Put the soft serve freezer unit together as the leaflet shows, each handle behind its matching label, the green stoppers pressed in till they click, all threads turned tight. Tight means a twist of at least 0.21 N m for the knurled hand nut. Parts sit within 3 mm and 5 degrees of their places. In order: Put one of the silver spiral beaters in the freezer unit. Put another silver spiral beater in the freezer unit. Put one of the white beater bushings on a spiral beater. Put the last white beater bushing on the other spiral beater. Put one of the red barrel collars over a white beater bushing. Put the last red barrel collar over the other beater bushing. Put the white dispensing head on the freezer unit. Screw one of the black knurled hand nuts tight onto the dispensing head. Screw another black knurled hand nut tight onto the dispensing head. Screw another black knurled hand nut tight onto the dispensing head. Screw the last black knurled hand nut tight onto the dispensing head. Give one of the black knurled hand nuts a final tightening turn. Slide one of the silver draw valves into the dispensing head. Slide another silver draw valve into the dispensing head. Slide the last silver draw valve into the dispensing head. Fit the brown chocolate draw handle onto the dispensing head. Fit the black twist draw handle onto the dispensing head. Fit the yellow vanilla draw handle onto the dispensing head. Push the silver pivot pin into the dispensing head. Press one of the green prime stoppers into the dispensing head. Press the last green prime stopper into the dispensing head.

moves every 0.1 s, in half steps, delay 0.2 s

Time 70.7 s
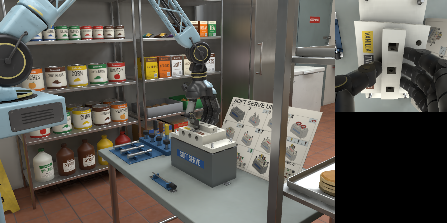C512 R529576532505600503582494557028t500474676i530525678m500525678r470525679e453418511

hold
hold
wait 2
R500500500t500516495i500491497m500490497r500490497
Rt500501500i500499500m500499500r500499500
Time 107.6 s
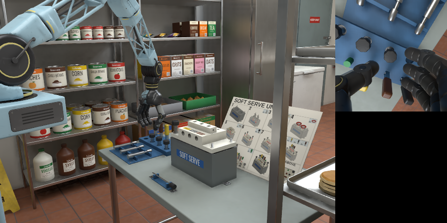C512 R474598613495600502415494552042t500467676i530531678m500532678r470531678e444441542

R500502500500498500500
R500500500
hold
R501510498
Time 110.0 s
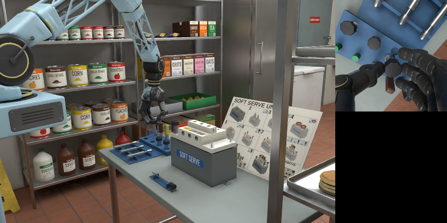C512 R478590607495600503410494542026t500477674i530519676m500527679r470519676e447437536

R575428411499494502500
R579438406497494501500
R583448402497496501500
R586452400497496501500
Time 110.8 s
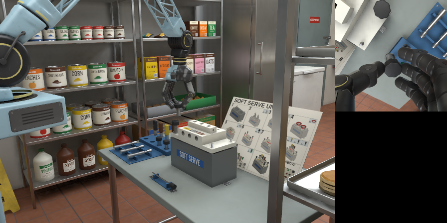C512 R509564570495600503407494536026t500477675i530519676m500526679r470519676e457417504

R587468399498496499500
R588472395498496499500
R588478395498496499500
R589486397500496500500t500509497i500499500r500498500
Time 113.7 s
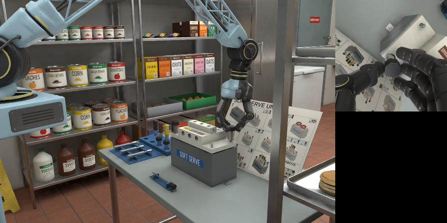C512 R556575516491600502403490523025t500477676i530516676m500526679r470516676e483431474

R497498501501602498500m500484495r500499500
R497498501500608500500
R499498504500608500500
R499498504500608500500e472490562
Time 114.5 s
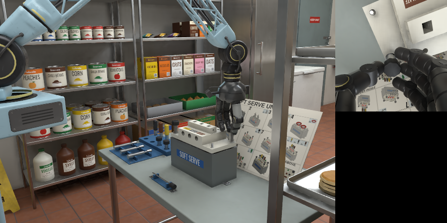C512 R555576515502600506490494599025t500476676i530514676m500525678r470514676e474425489

R502498505498602499500t500512496
R502500505498600499500t500512496e472516573
R502500505500600500500
R503500503500598500500t500511497m500488497r500501501
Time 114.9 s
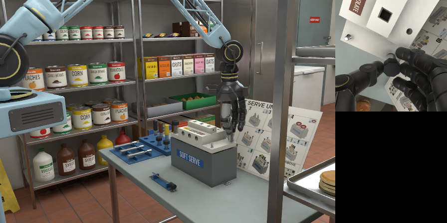C512 R555576515505600502558495581025t500476676i530516677m500524678r470515676e469426501

R503500503500598500500t500510497
R503500503498598499500i500501500e475532565
R503500503498598499500t500510497m500489496r500501500
R503500503498598499500t500509497i500502500m500490497
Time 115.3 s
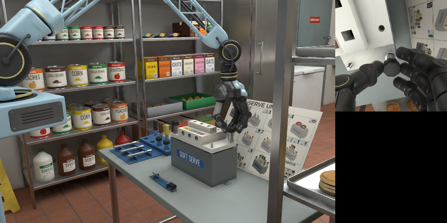C512 R555576515505600499597495524025t500475677i530516677m500524679r470516676e464430513

R504500501500598500500t500508497r500501500
R504500501500598500500e487540551
R504500501500598500500t500510497
R504500501498598499500t500512496i500499500m500489496r500499500
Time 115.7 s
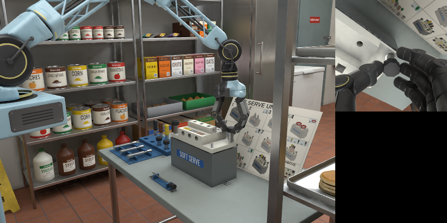C512 R555576516503600495590495456026t500475677i530517677m500524679r470516677e460437524

R502500501498598499500t500513496i500498500m500488496r500498500e490548548
R502500501500598500500
R502500501500598500500e495546535
R503498499500598500500t500510497m500488497r500501500
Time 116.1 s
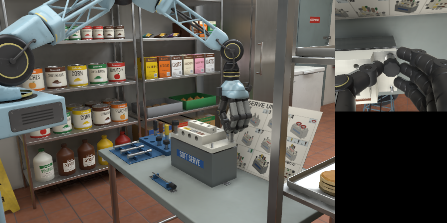C512 R555576516499600494541495409025t500475676i530517677m500524679r470516677e458445534

R503498499499598502500t500509497i500501500m500489497
R503500499499598502500t500507498r500502500
R501500498500598500500t500506498i500502500m500489496r500502500e502532518
R499500497500596500500t500505498m500490497
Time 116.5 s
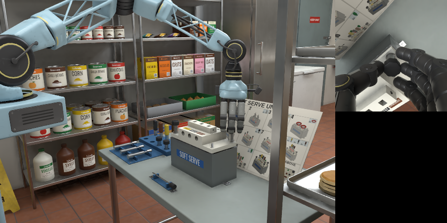C512 R555576516496600496473495404026t500476676i530516677m500525679r470516677e457453539

R499498497500572500500t500503499m500495499
R500496500500536500500t500501500i500499500m500501500r500499500
R500492500500486500500t500501500i500499500r500499500e498496499
R498484499500438500500t500499500i500501500m500501500r500501500e496482494
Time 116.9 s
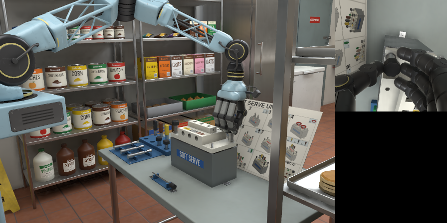C512 R555576516494600499421495439026t500475677i530518677m500525679r470517677e457458542

R498482499500410500500m500501500
R497488501500402500500t500498500i500502500m500502500r500502500
R500496500500402500500t500495499i500506500m500505499r500506500
R500500500500402500500i500508501m500503499r500508501
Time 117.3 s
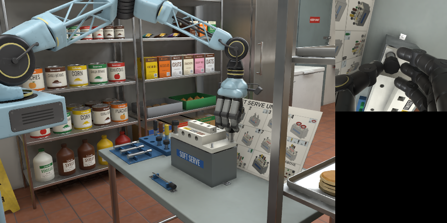C512 R555573516495600497444495417029t500474677i530518677m500527679r470518677e457455541

R500500500500402500500t500497499m500500499r500507501e509452461
R497498501500404500500i500504501m500498500r500505501
R500496500500404500500
R500498500500402500500i500502500m500498500
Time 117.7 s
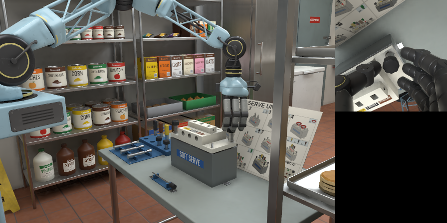C512 R555573516497600494511495401037t500470676i530525677m500530678r470525677e457447535

R499500502500402500500
R498500499500404500500i500501500
R498498499500404500500
R501498498501402498500
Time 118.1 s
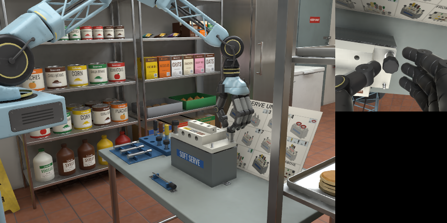C512 R555573516501600494572495431035t500470676i530527678m500528678r470527678e459438527

R499500497502402501500e513468449
R499500497502404501500
R500498500500404500500
R500498500500404500500
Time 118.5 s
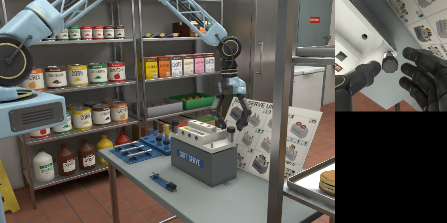C512 R555573515505600496600495493034t500470676i530527678m500528678r470527678e461431517

R500498500500402500500
R501500498500402500500
R501498498502400501500
R501500498502400501500
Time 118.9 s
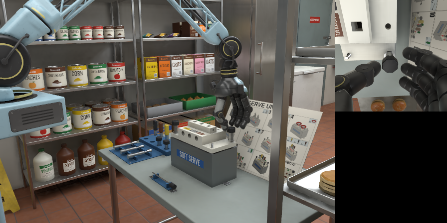C512 R555573516506600500581495559034t500470676i530527678m500528678r470527678e465426506

R501500498502400501500e525494441
R500500500500400500500
R500498500500398500500
R501500498500396500500
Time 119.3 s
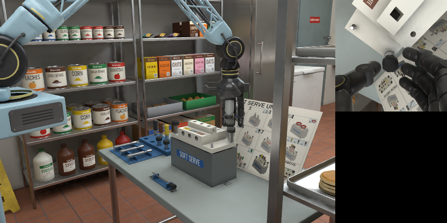C512 R555573516504600504522495597034t500470676i530527678m500528678r470527678e470424493

R501500496502394501500
R500500500502394501500
R502500501500394500500
R500500500500394500500e524516460
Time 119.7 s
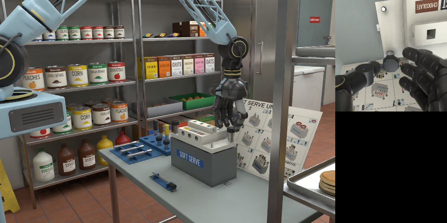C512 R555573515500600506451495587034t500470676i530527678m500528678r470527678e476424481

R500504500500394500500
R500512500500394500500
R502520501500402500500t500502500i500499500m500498500r500499500
R500518500499436502500t500505500i500496500m500494500r500496500
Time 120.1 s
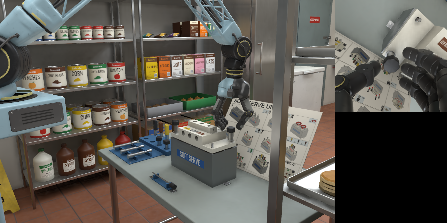C512 R555573516496600505404495529034t500470676i530527678m500528678r470527678e481427472

R500508500
Rt500505500i500496500m500499499r500496500
Rt500499500i500496500m500501499r500496500
Rt500501499i500501500m500497499r500501500
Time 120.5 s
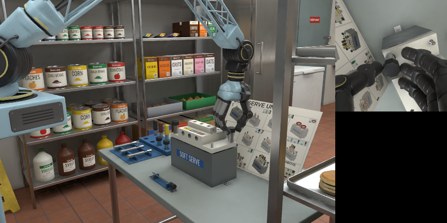C512 R555576516494600502402494481029t500473676i530525678m500525679r470524678e485432467

Rt500511496i500496499m500491498r500496499
R500500500500506500500t500522492i500491497m500485497r500491497
R500500500500542500500t500529487i500486495m500482494r500486495
R498500499500580500500t500526488r500490496
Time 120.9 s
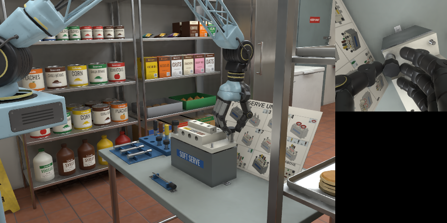C512 R555576516494600502402494482027t500474675i530522678m500525678r470522678e485432467

R496500500501604498500t500524489i500494498m500479493r500494498
R495498502501608498500t500522491i500499500r500499500e474478546
R495498502500608500500t500520492i500501501m500479494
R496498505500608500500t500519492i500502501m500480494r500502501
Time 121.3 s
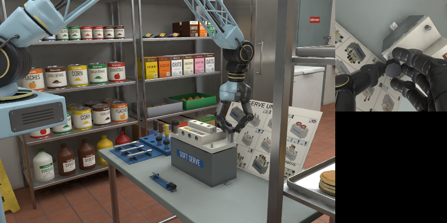C512 R556576515496600504404495528024t500479674i530509673m500527678r470509673e483430471

R496498505500608500500t500516494i500503502m500481495r500503502
R498498506499608497500t500515494m500482495
R499498508498608499500t500513495i500503501m500483495r500503501
R499500508498606499500e469496569
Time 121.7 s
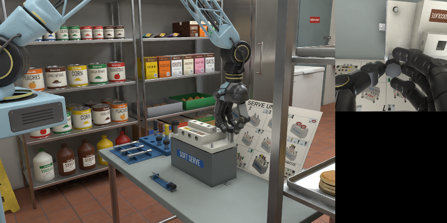C512 R555576515499600507450494586025t500479675i530511674m500527679r470510674e478426480

R502500507500604500500t500512496m500485496r500502501e468500571
R502500507499602497500i500501500
R502500505498604499500t500514495r500501500
R504500506500604500500
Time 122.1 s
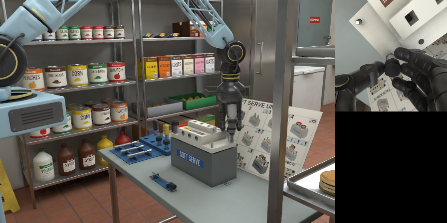C512 R555576515504600505522495597025t500477675i530513675m500526678r470513675e472425493

R504500506500604500500
R505500504499602497500
R505500504498600499500
R505500504498600499500
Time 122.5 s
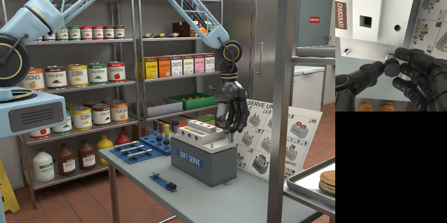C512 R554576515505600501581495558025t500477676i530514675m500525679r470514675e467427506

R506500502500600500500e479534565
R506500502499600497500
R506500500498598499500
R506500500500598500500
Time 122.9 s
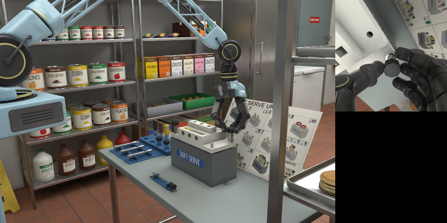C512 R554576516504600497600495492025t500477676i530514675m500525679r470514675e462433518

R504500500500600500500
R504500500498600499500
R503500497498600499500e491546546
R503500497500598500500e489550545
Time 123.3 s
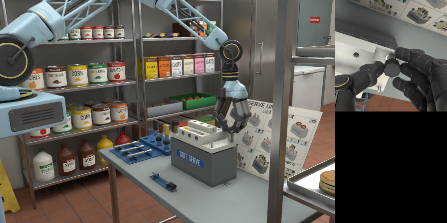C512 R555576516501600494571495430025t500477676i530514675m500525679r470514675e460440528

R503500497500598500500
R501500496500600500500
R501500496500600500500
R501500498500598500500e498534523
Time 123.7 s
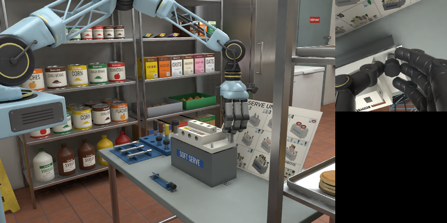C512 R555576516497600495510495401025t500477676i530514675m500525679r470514675e458449536

R499500497500598500500
R499500497500600500500
R499498497500578500500t500507498m500492498
R498496499500540500500t500499500m500499500
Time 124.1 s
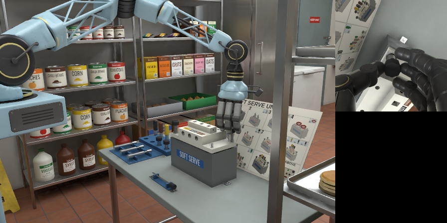C512 R555576516495600497444495418025t500477676i530514675m500526679r470514675e458455540

R498492499500492500500i500501500m500501500r500501500
R497484501500444500500e496482494
R498480499500414500500t500500499i500502500m500501499r500502500e496472488
R497486501500402500500t500499500i500502500m500501500r500502500e497470486
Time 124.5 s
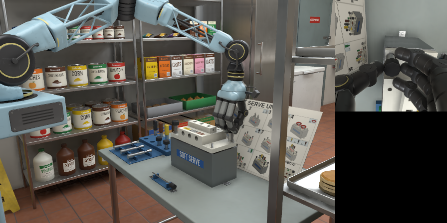C512 R555576516494600499421495439028t500475676i530514675m500526679r470514675e457457541

R498496499500402500500t500495500i500506501m500505500r500506501e507454466
R500500500500402500500t500496500i500509502m500502500r500509502e518430438
R501498498500404500500i500509502m500500499r500509502
R500496500500404500500
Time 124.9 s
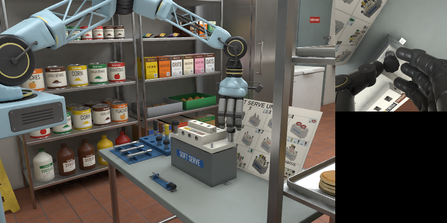C512 R555573516496600496474495403031t500474676i530517676m500528679r470517676e457450538

R499500504500402500500t500499500i500504501r500504501
R499500502500402500500m500499500
R499498497500404500500
R498498499500404500500
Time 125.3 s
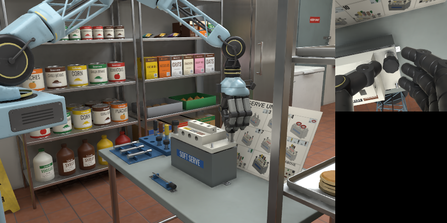C512 R555573516499600494542495410034t500471676i530526678m500528678r470526678e460439527

R500500500500402500500i500501500
R501500498502400501500
R499500497502400501500
R498498499501398498500
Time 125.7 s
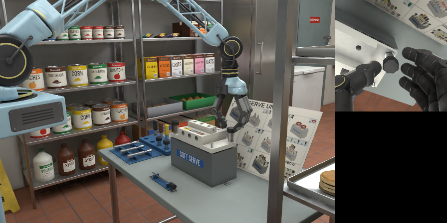C512 R555573516503600494591495458034t500471676i530527678m500528678r470527678e462432519

R498498499501398498500
R501498498500400500500
R501500496499400502500
R500500500500398500500
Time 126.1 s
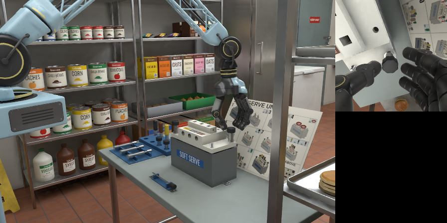C512 R555573516507600498596494529034t500471676i530527678m500528678r470527678e465426506

R500500500502398501500
R501498498502400501500
R501498498502400501500
R500500500500398500500
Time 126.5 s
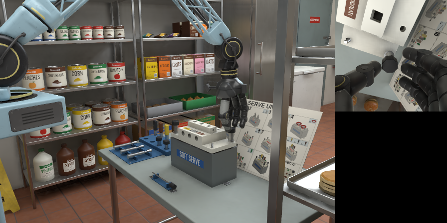C512 R555573516506600502552495585034t500471676i530528678m500528678r470527678e470423493

R501500498500396500500e525508447
R501500498500396500500
R501500498500396500500
R500500500499394502500
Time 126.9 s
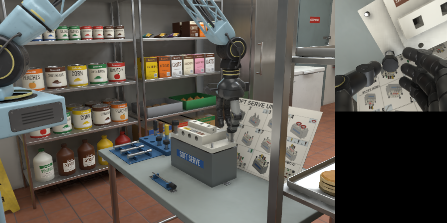C512 R555573516503600505482495598034t500471676i530528678m500528678r470527678e475424481

R502500501499394502500
R502502501502394501500
R500504500502394501500
R500514500500394500500
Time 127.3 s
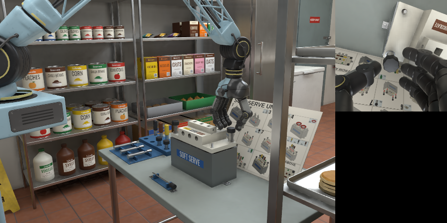C512 R555573516498600505419495559034t500471676i530528678m500528678r470527678e480427471

R501520503500406500500t500502500i500498500m500497500r500498500
R500516500500444500500t500505500i500495500m500495500r500495500
R501506498m500495500
Rt500505500i500495500m500499500r500495500
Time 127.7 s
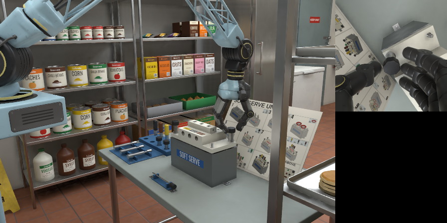C512 R555576516495600503401495490033t500471676i530527678m500527678r470527678e486433462

R499502502t500501500i500499500m500498499r500499500
Rt500512495i500495498m500492497r500495498
Rt500521491i500490496m500486495r500490496
R500500500500512500500t500527487i500487495m500483494r500487495
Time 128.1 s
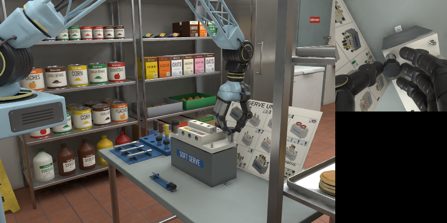C512 R555576516495600502402495482028t500475676i530522678m500526679r470521678e487433462

R498500499500550500500t500525489m500482495
R496498500500588500500t500525489m500480494
R494498500500606500500t500523490i500498500m500479494r500498500e477474543
R495498502500608500500t500520492i500500501m500480494r500500501
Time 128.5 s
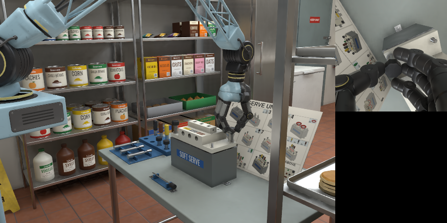C512 R556577515495600503400495495024t500479674i530510673m500527678r470510673e486433463

R494498504500608500500t500519492i500501501r500501501
R494498504500608500500t500517493i500502501m500481495r500502501
R496498505501608498500t500516494i500503501m500483495r500503501
R498498506499608497500t500514495m500483496
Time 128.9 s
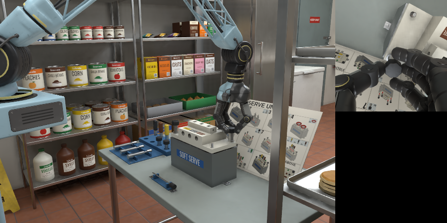C512 R555577515497600506424494564024t500479675i530509674m500527678r470509674e482429471

R499498508498608499500t500513495i500503501m500484496r500503501
R501500509500606500500t500513495m500485496e471494570
R502500507500604500500t500513495i500502501m500486496r500502501
R502500507498602499500
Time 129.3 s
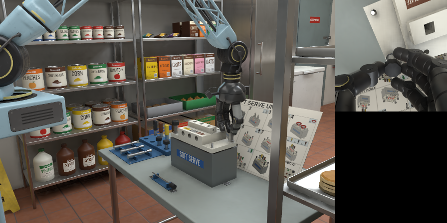C512 R555577515502600506489495599025t500478675i530512675m500526678r470511675e477425482

R504500506498604499500
R504500506499604497500
R505500504501604498500
R505500504500604500500
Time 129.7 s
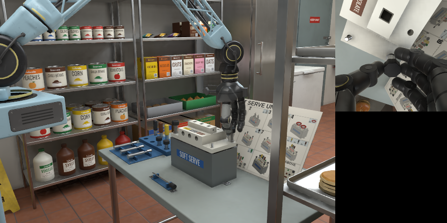C512 R554577515505600502558495581025t500477675i530514675m500525678r470513675e471425495

R507500505500604500500
R507500503498602499500e474528572
R506500502498602499500t500515494
R506500500498604499500
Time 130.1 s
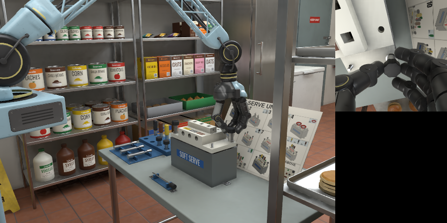C512 R554577516505600498597495522025t500477675i530514675m500525678r470513675e466428508

R506500500498602499500
R504500500498600499500t500516494
R505500498498600499500
R505500498500600500500
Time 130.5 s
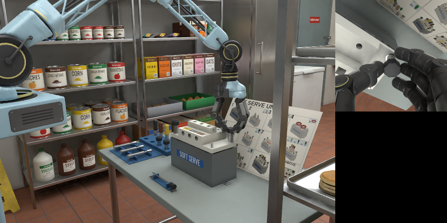C512 R555577516502600495588495452025t500477675i530514675m500525678r470513675e462435520

R503498497500600500500
R503500497500600500500e492536538
R501500496498598499500t500514495
R501500496498598499500e491544539
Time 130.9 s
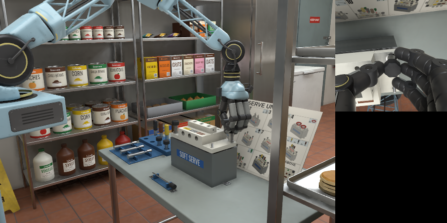C512 R555577516498600494537495407025t500477675i530514675m500525678r470513675e461441528

R501500496500600500500
R500498496500600500500e496536526
R500498496500600500500
R499498497500594500500t500511496m500488497
